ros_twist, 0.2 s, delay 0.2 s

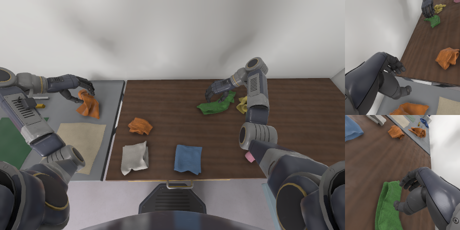R 569 -223 882, 0 5 -100, 3 100 5, 40, tips 15 19 124, 21 74 125, 4 74 125, -12 75 122, -28 77 109. L 495 371 1002, 15 -19 -97, -61 75 -25, 40, tips 15 -19 125, 21 -74 126, 4 -75 125, -12 -75 122, -28 -77 109. Base. Head 0 57. Camera 104 1 1471, 54 0 -84, 0 -100 0

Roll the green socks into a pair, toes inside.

right_twist: {linear: {x: -0.007, y: 0.011, z: -0.036}, angular: {x: 0.00, y: 0.01, z: 0.31}}
right_gripper: {position: 0.040}
right_thumb: {thumb_x: 0.000, thumb_y: 0.000, thumb_z: 0.000}
right_index: {index_x: 0.000, index_y: 0.000, index_z: 0.000}
right_middle: {middle_x: 0.000, middle_y: 0.000, middle_z: 0.000}
right_ring: {ring_x: 0.000, ring_y: 0.000, ring_z: 0.000}
right_little: {little_x: 0.000, little_y: 0.000, little_z: 0.000}
left_twist: {linear: {x: 0.000, y: 0.000, z: 0.000}, angular: {x: 0.00, y: 0.00, z: 0.00}}
left_gripper: {position: 0.039}
left_thumb: {thumb_x: 0.000, thumb_y: 0.000, thumb_z: 0.000}
left_index: {index_x: 0.000, index_y: 0.000, index_z: 0.000}
left_middle: {middle_x: 0.000, middle_y: 0.000, middle_z: 0.000}
left_ring: {ring_x: 0.000, ring_y: 0.000, ring_z: 0.000}
left_little: {little_x: 0.000, little_y: 0.000, little_z: 0.000}
cmd_vel: {linear: {x: 0.000, y: 0.000}, angular: {z: 0.00}}
head: {pan: 0.00, tilt: 0.00}
